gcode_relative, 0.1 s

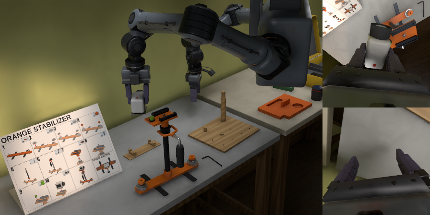R 395 -309 104, 0 0 -100, 0 100 0, 94. L 490 301 374, 1 0 -100, -98 -19 -1, 50. Base. Camera 38 1618 1049, 24 -86 -46, -97 -24 -6

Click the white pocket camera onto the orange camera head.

T2 G91 G1 X-14.7 Y-9.4 Z4.8 A0.0 B0.4 C-10.4 S40.2
